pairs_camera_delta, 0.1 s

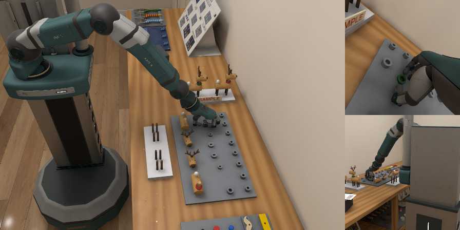R 140 52 1202, 0 71 71, 99 10 -10, 19, tips 16 23 106, 17 70 108, 6 43 74. Base. Camera 1707, 2 -71 -71

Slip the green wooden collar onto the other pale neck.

position x=-1 y=+1 z=+2 rotation rx=-0.1 ry=-0.1 rz=+0.1 grip=-7 thumb thumb_x=+1 thumb_y=+5 thumb_z=+0 index index_x=+0 index_y=-5 index_z=+0 middle middle_x=+0 middle_y=+0 middle_z=+0 | base forward=+0 left=+0 turn_left=+0.0
